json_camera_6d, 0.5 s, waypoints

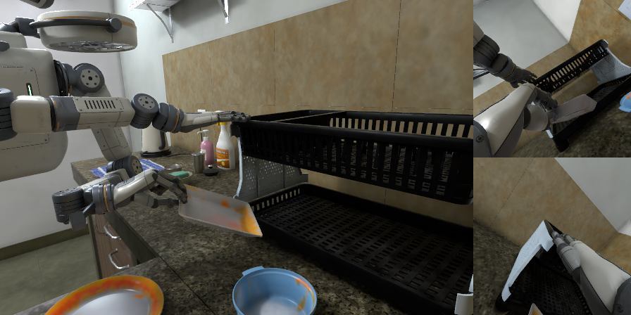R -44 -30 759, 50 73 46, 70 -66 29, 30, tips 55 104 74, 27 144 96, 5 153 102, -18 146 97, -40 123 85. L -131 100 652, 81 46 37, -50 87 2, 0, tips 16 -46 123, 26 -56 125, 8 -60 126, -10 -43 58, -22 -41 52. Camera 414, -5 -97 -23
{"right": {"position": [-0.044, -0.030, 0.759], "rotation": [-0.509, -0.174, 0.843, 0.698, -0.657, 0.285], "gripper": 0.030, "thumb": [0.055, 0.104, 0.074], "index": [0.027, 0.144, 0.096], "middle": [0.005, 0.153, 0.102], "ring": [-0.018, 0.146, 0.097], "little": [-0.040, 0.123, 0.085]}, "left": {"position": [-0.131, 0.100, 0.652], "rotation": [0.309, 0.200, -0.930, -0.499, 0.866, 0.021], "gripper": 0.000, "thumb": [0.016, -0.046, 0.123], "index": [0.026, -0.056, 0.125], "middle": [0.008, -0.060, 0.126], "ring": [-0.010, -0.043, 0.058], "little": [-0.022, -0.041, 0.052]}}

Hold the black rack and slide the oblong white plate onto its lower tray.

{"right": {"position": [-0.044, -0.029, 0.760], "rotation": [-0.510, -0.177, 0.842, 0.703, -0.650, 0.289], "gripper": 0.030, "thumb": [0.056, 0.104, 0.074], "index": [0.027, 0.144, 0.096], "middle": [0.005, 0.153, 0.102], "ring": [-0.018, 0.144, 0.097], "little": [-0.040, 0.123, 0.085]}, "left": {"position": [-0.109, 0.100, 0.634], "rotation": [0.528, 0.165, -0.833, -0.432, 0.897, -0.096], "gripper": 0.000, "thumb": [0.022, -0.079, 0.103], "index": [0.019, -0.037, 0.115], "middle": [0.004, -0.037, 0.111], "ring": [-0.010, -0.043, 0.057], "little": [-0.022, -0.041, 0.051]}}
